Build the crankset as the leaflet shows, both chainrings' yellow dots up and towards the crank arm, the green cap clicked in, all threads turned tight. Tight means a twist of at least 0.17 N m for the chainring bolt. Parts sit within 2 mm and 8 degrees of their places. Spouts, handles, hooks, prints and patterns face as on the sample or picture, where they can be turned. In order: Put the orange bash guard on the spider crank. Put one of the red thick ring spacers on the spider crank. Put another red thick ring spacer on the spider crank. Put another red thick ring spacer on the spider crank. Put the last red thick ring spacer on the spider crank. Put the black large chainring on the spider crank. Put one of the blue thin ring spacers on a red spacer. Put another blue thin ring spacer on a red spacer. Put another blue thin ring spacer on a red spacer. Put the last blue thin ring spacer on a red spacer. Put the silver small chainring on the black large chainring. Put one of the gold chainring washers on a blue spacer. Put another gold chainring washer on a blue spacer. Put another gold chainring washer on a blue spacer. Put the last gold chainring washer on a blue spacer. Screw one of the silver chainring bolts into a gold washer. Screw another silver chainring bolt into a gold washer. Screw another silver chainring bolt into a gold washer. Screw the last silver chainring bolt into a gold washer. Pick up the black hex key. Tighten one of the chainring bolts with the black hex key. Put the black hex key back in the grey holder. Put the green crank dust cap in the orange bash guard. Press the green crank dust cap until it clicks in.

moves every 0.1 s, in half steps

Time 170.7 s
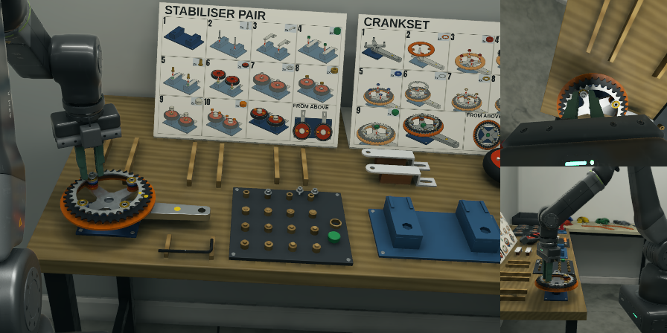C535 R436663478500600500586500551018e425534419

R500500500500392500500
R500498500500392500500
R501498498501392498500
R501500498501392498500
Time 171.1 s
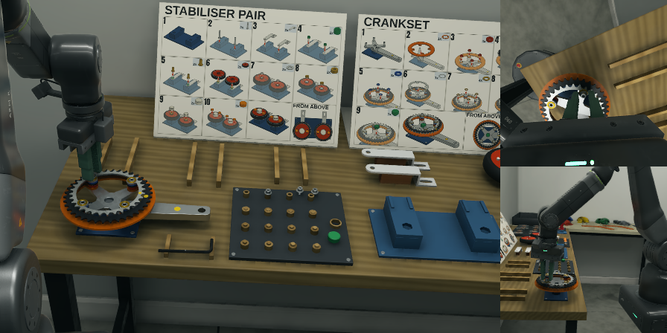C535 R436663478500600500521500598018e425534419

R499500497500392500500
R499498497500392500500
R501498498500394500500
R501498498500394500500
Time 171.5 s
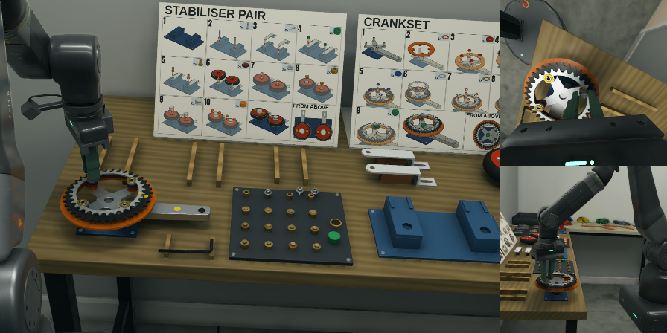C535 R436664478500600500443500582018e425534419

R501498498500392500500
R501498498500392500500
R501500498500400500500
R501500498502438501500
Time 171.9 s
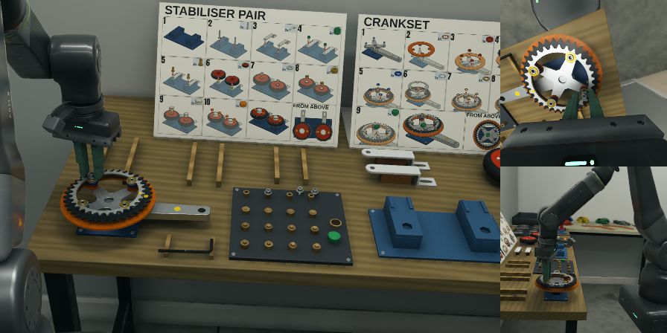C535 R436663478500600500403500526018e425534419

R499500497502478501500
R499498497
R501498498500500500482
hold
hold
